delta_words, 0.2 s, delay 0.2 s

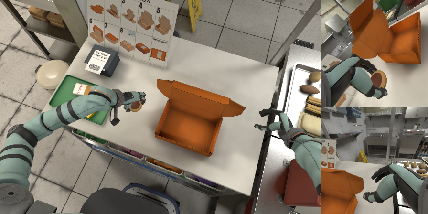R 322 747 256, -63 72 30, 50 9 86, 40, tips 13 13 104, 18 65 106, 3 65 106. L -112 851 355, 4 100 2, -83 5 -55, 49, tips 13 -6 104, 18 -67 105, 3 -69 105. Base. Camera 978, -2 93 38, 100 2 0

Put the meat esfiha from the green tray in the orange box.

R right 0 close 1t500500500i500500500m500500500 L right 94 down 4 near 29 ccw 11 close 15t501486499i500508499m500506499 B500500500
